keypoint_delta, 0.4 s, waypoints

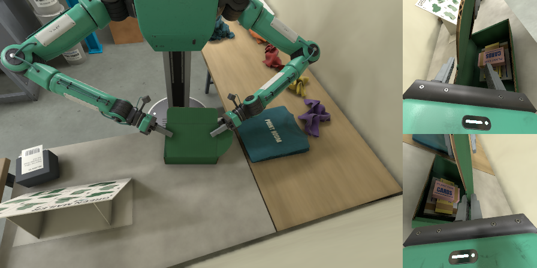R -79 704 420, 90 38 -24, 8 -66 -75, 5. L 102 711 444, -82 38 -43, -8 67 74, 63. Base. Camera 863, 7 85 51, 100 -8 0

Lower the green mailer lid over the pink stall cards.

R497536532502477470501477486 L498535527503485460498464500 B500500500
